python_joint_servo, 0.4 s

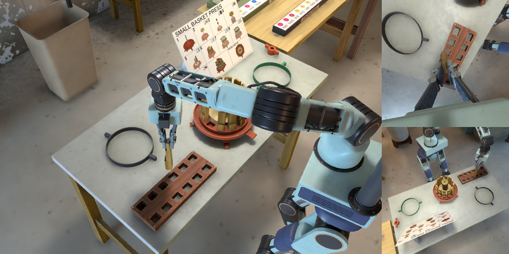R joints -63 55 -66 92 54 70 50, 528 201 215, 0 1 -100, -90 -43 0, 11. Torso joints 408. Base. Camera 77 817 1176, 33 -56 -76, -87 -50 -1
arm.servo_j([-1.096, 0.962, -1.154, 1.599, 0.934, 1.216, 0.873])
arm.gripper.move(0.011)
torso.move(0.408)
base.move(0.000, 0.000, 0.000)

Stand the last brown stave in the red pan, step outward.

arm.servo_j([-0.941, 0.819, -1.122, 1.767, 0.818, 1.117, 0.229])
arm.gripper.move(0.000)
